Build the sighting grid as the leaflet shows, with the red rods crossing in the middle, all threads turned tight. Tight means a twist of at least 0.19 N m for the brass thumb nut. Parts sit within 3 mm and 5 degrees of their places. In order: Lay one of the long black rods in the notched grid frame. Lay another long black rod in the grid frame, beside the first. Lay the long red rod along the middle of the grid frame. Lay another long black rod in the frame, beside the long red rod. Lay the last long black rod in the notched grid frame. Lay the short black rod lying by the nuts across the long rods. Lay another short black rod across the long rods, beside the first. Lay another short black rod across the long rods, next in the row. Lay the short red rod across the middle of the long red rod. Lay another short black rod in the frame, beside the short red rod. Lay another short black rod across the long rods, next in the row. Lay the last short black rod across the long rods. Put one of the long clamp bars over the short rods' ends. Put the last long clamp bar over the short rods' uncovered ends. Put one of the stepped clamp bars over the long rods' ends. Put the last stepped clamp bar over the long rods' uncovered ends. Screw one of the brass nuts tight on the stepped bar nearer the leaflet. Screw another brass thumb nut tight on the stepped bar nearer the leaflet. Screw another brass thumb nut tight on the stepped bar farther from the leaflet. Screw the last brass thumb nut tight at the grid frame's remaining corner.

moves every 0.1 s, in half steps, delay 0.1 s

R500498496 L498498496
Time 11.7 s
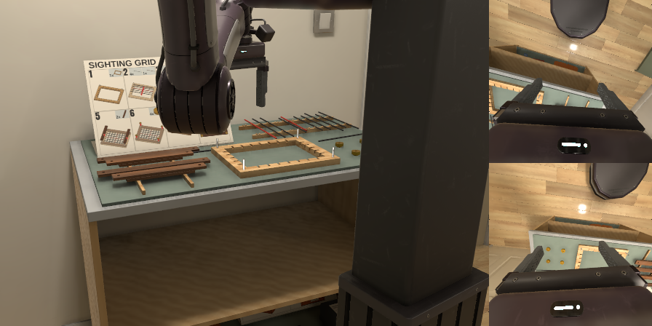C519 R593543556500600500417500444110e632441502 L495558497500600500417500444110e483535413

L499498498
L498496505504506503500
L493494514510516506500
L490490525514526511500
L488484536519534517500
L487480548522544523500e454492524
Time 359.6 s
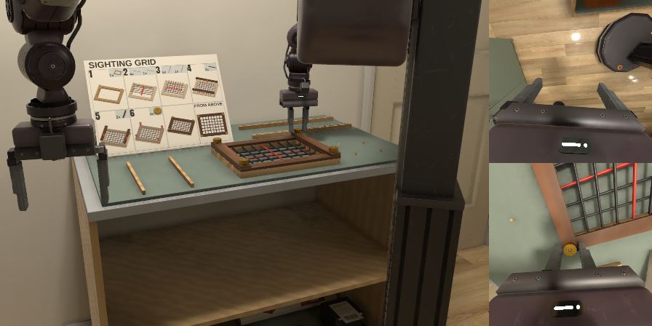C519 R541606630500600500404500472032e578474609 L429580430500600500598500521110e471477380

R504498498500384500500
R502498499500382500500
R501498497500382500500e486494502
R501498497500382500500
R504498498500382500500
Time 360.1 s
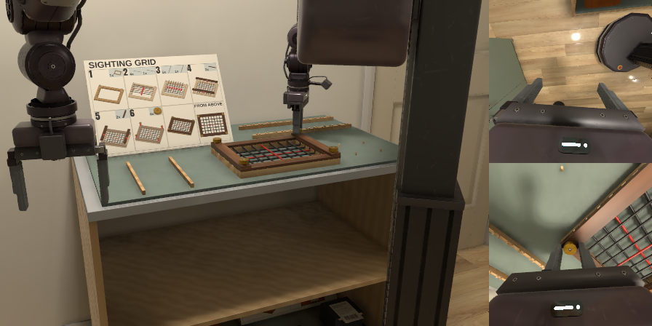C519 R541606630500600500481500402032e575472609 L429581430500600500598500521110e471477380

R502498499501382502500
R501498497500384500500
R501498497500384500500
R502498499500382500500
R502498499500382500500
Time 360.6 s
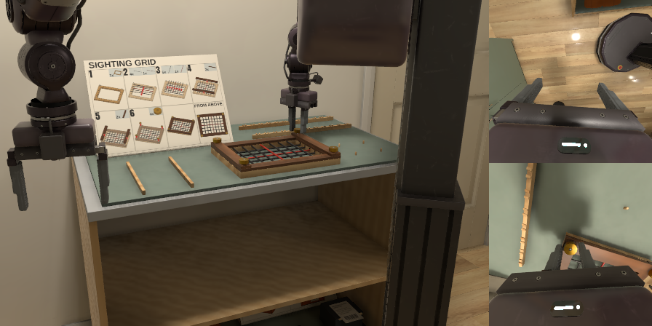C519 R541606630500600500579500439032e573470609 L429580430500600500598500521110e471477379

R501498497500384500500
R501498497500384500500
R502498499500382500500e478490501
R502498499501382502500
R503498496500384500500
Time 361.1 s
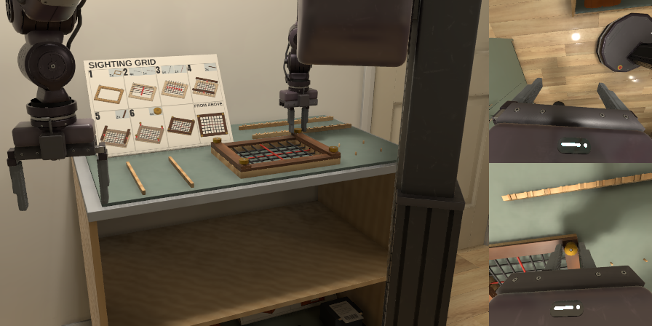C519 R541606630500600500590500545032e568468609 L429580430500600500598500521110e471477379

R501498497500384500500
R502498499500382500500e467490500
R502498499500384500500
R501498497500384500500e457490498
R502498499500382500500
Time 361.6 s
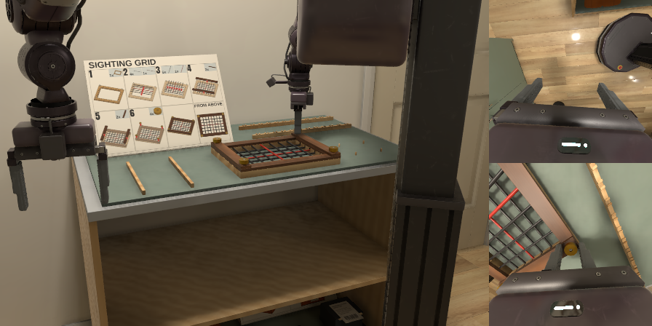C519 R541606630500600500501500600032e560465609 L429580430500600500598500521110e471477379

R502498499500382500500
R502498499500384500500e446494494
R501498497500392500468
R501498497498432501500
hold
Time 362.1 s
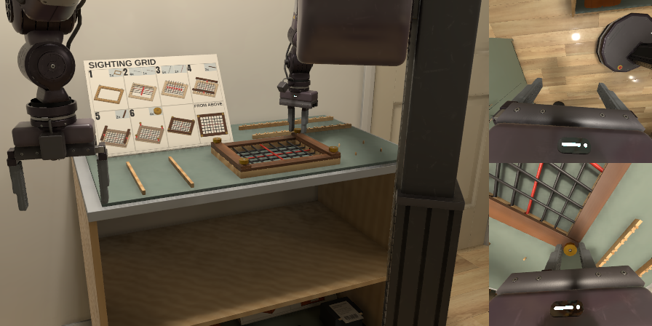C519 R541606629500600500414500551032e546463608 L429581430500600500598500521110e471476380

R504498498500498500500
hold
hold
R502498499500508500500
R502498499500550500500
